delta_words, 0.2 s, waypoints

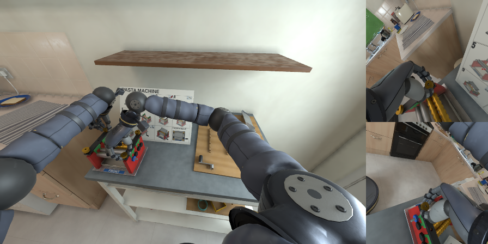R -236 407 302, 0 100 0, -83 0 -55, 20, tips 15 29 125, 24 64 126, 6 64 126, -10 40 66, -21 39 60. L -383 407 454, 1 100 0, 96 -1 -28, 21, tips 15 -28 124, 24 -63 125, 6 -65 125, -10 -40 65, -21 -39 59. Base. Head -33 39. Camera 546, 0 63 78, 100 0 0

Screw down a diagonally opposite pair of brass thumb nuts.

R up 1 ccw 5 close 16t500511497i499495499m500495498r500500497l501500497 L right 0 ccw 5 close 16t501492498i499504499m500504500r500500499l500500500 B500500499 E505501
